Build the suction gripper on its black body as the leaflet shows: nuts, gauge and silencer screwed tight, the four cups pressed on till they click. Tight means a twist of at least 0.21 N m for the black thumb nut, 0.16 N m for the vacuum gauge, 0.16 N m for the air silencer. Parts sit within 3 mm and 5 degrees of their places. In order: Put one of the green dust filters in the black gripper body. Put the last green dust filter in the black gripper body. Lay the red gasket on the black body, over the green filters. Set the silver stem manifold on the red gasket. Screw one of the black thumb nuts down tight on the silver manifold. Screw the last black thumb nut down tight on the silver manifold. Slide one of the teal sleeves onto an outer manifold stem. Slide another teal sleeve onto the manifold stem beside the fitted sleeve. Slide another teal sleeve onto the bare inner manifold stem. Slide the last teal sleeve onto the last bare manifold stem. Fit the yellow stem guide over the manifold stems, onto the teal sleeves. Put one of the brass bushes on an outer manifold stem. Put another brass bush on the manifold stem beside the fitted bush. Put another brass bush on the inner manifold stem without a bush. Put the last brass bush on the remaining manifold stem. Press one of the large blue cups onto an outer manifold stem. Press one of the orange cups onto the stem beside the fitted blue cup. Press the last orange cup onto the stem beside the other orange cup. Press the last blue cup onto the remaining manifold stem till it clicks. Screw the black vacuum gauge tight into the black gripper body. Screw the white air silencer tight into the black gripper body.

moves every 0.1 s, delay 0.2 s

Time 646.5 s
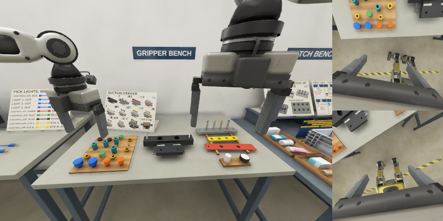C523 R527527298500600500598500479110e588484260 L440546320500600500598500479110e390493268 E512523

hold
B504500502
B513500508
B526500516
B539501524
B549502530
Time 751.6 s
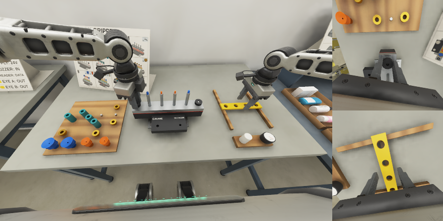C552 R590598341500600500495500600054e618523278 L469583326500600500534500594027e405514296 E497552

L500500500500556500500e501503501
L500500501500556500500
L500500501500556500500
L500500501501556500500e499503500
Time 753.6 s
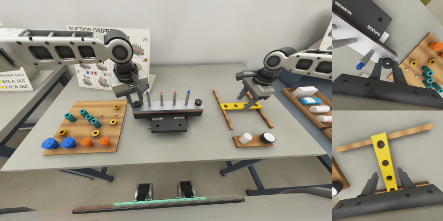C552 R590598341500600500495500600054e618523278 L469584326500600500403500476027e404520296 E497552

L500500500500550500500
L500500500500543500500
L500500500500526500500
L500500500500509500500
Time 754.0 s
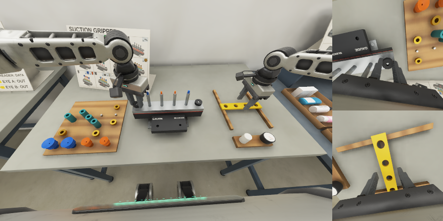C552 R590598341500600500495500600054e618523278 L469584326500600500414500551027e404521296 E497552

hold
hold
L500500500500500500511
hold
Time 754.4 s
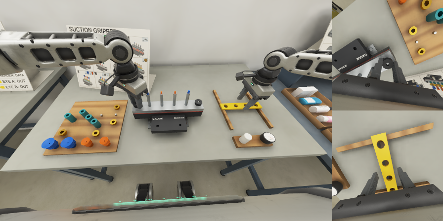C552 R590598341500600500495500600054e618523278 L469584326500600500423500563027e404521296 E497552

hold
hold
L500500500500490500500e501495500
L500500500500473500500
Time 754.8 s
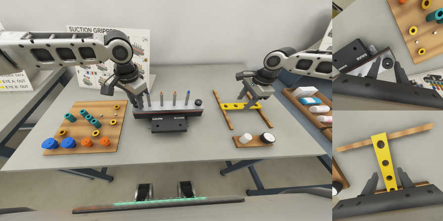C552 R590598341500600500495500600054e618523278 L469584326500600500423500563038e404521296 E497552

L500500500500459500500
L500500500500450500500
L500500500500445500500e500498500
L500500500500444500500
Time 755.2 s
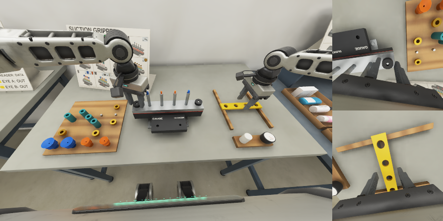C552 R590598341500600500495500600054e618523278 L469584326500600500401500513038e404520296 E497552

L500500500500444500500
L500501500500444500500e501496500
L500500500500444500500
L500499500500445500500
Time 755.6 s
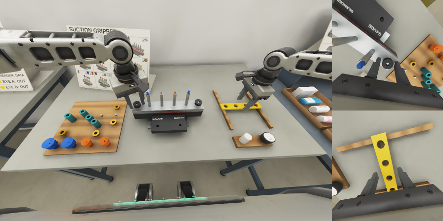C552 R590598341500600500495500600054e618523278 L469584326500600500424500435038e404519296 E497552

L500500500500445500500
L500501500500444500500e501496500
L500500500500444500500
L500499500500444500500
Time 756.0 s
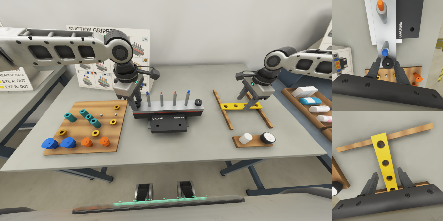C552 R590598341500600500495500600054e618523278 L469584326500600500496500400038e404518296 E497552

L500500500500444500500e501496500
L500500500500444500500
L500500500500444500500
L500500500500444500500
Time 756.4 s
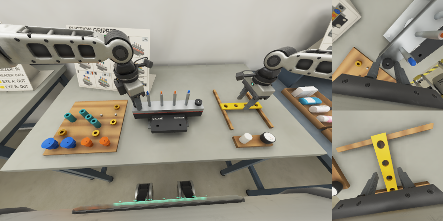C552 R590598341500600500495500600054e618523278 L469584326500600500572500430038e404517296 E497552

L500500500500445500500e501496500
L500500500500445499500
L500500500500444499500
L500500500500444500500e501496500
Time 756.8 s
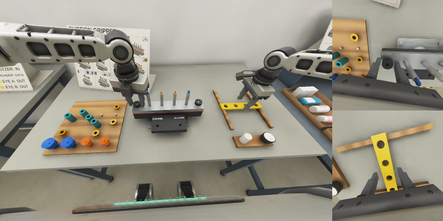C552 R590598341500600500495500600054e618523278 L469584326500600500600500506038e404516296 E497552

L500500500500444500500
L500500500500444500500
L500500500500447500500e501497500
L500500500500452500500
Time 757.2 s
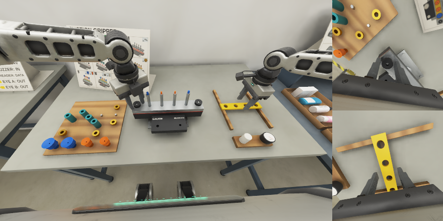C552 R590598341500600500495500600054e618523278 L469584326500600500562500578038e405515296 E497552

L500500500500465500500
L500500500500484500500
L500500500500496500500
hold
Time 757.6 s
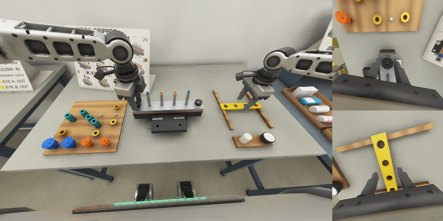C552 R590598341500600500495500600054e618523278 L469584326500600500517500599038e405514296 E497552

L500500500500500500481
hold
hold
hold
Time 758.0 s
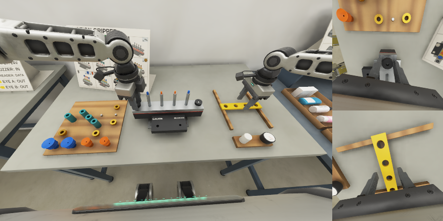C552 R590598341500600500495500600054e618523278 L469584326500600500516500599028e405514296 E497552

L500500500500510500500e501498500
L500500500500528500500
L500500500500543500500
L500500500500551500500e499502500
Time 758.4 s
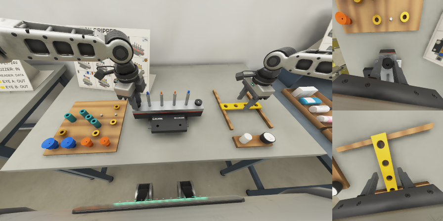C552 R590598341500600500495500600054e618523278 L469584326500600500534500594028e405514296 E497552

L500500500500554500500
L500500500500555500500
L500500500500556500500e499503500
L500500500500556500500
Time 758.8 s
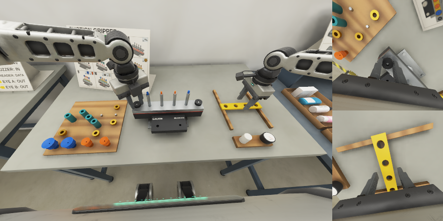C552 R590598341500600500495500600054e618523278 L469584326500600500591500542028e405516296 E497552

L500500500500556500500
L500500500500556500500e500502500
L500500500500556500500
L500500500500556500500
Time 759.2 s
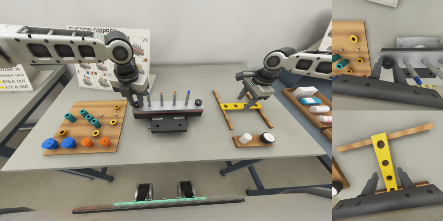C552 R590598341500600500495500600054e618523278 L469584326500600500592500461028e404517296 E497552

L500500500500556500500e500500500
L500500500500556500500
L500500500500556500500
L500500500500556500500
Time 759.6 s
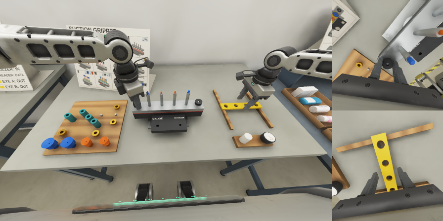C552 R590598341500600500495500600054e618523278 L469584326500600500533500406028e404517296 E497552

L500500500500556500500e500500500
L500500500500555500500
L500500500500555500500
L500500500500556500500
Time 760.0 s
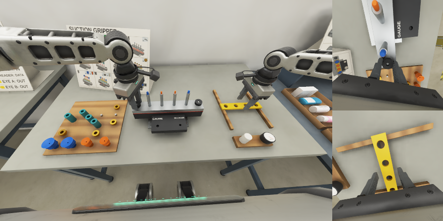C552 R590598341500600500495500600054e618523278 L469584326500600500452500412028e404519296 E497552

L500500500500556500500e500501500
L500500500500556500500
L500500500500556500500
L500500500500556500500e500501500
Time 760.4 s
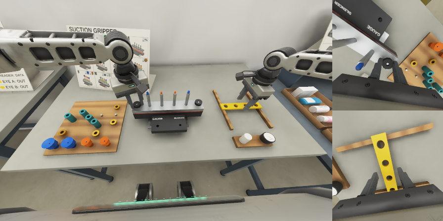C552 R590599341500600500495500600054e618523278 L469584326500600500403500476028e404520296 E497552

L500500500500553500500
L500500500500548500500
L500500500500536500500
L500500500500517500500
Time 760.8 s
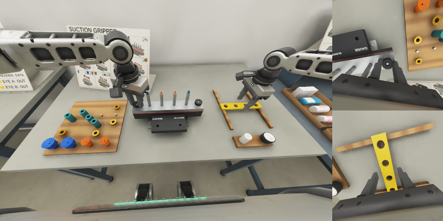C552 R590598341500600500495500600054e618523278 L469584326500600500414500552028e404521296 E497552

hold
hold
L500500500500500500510
hold
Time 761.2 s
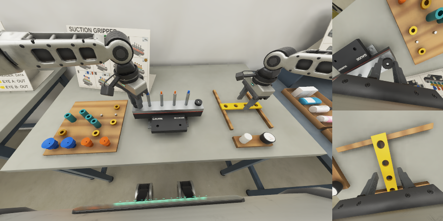C552 R590598341500600500495500600054e618523278 L469584326500600500423500564028e404521297 E497552

hold
hold
L500500500500498500500
L500500500500485500500e501495500
L500500500500470500500
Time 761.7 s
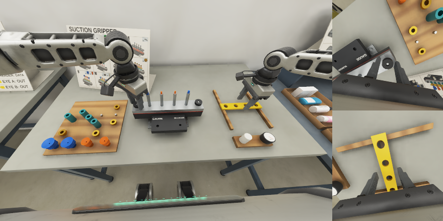C552 R590598341500600500495500600054e618523278 L469584326500600500422500563038e404521296 E497552

L500500500500457500500
L500500500500449500500
L500500500500445500500e500498500
L500500500500444500500
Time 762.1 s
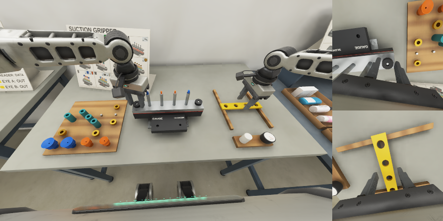C552 R590598341500600500495500600054e618523278 L469584326500600500400500509038e404520296 E497552

L500500500500444500500
L500500500500444500500e501497500
L500500500500444500500
L500500500500444500500
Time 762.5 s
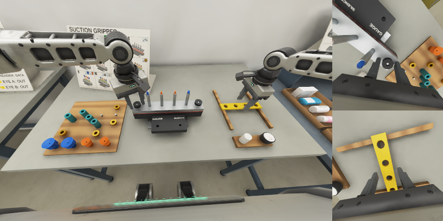C552 R590598341500600500495500600054e618523278 L469584326500600500427500432038e404519296 E497552

L500500500500444500500e500498500
L500500500500445500500
L500500500500445500500e501496500
L500501500500444500500
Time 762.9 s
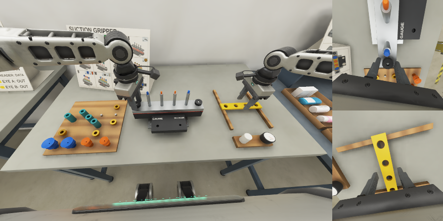C552 R590598341500600500495500600054e618523278 L469584326500600500501500400038e404519296 E497552

L500500500500444500500
L500499500500444500500e501496500
L500500500500444500500
L500500500500444500500
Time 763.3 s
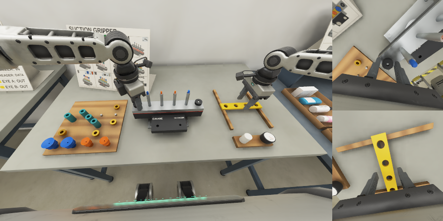C552 R590598341500600500495500600054e618523278 L469584326500600500575500433038e404517296 E497552

L500500500500444499500e501497500
L500500500500444499500
L500500500500445500500
L500500500500446500500e501496500
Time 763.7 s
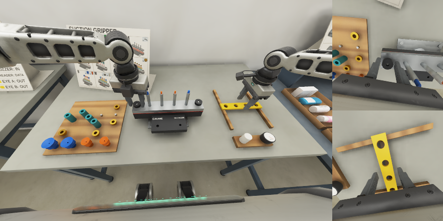C552 R590598341500600500495500600054e618523278 L469584326500600500599500511038e404516296 E497552

L500500500500452500500
L500500500500462500500
L500500500500478500500
hold
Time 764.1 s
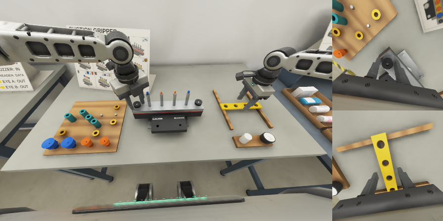C552 R590598341500600500495500600054e618523278 L469584326500600500569500572038e405515296 E497552

hold
L500500500500500500480
hold
hold
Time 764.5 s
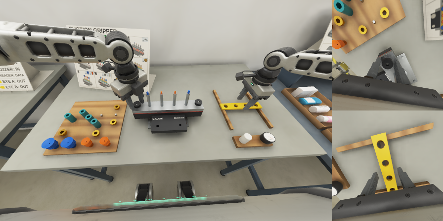C552 R590598341500600500495500600054e618523278 L469584326500600500564500577029e405515296 E497552

hold
L500500500500503500500
L500500500500516500500
L500500500500530500500e500500500
L500500500500543500500
